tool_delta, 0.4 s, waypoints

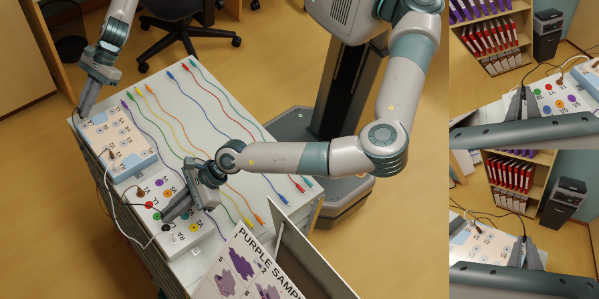R -429 1132 903, -44 71 -55, -78 1 63, 11. L -150 1129 553, -66 71 -25, -36 0 93, 10. Base. Camera 1241, 0 83 56, 100 0 0

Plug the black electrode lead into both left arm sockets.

R486500514500500500489 L486499515500500500490
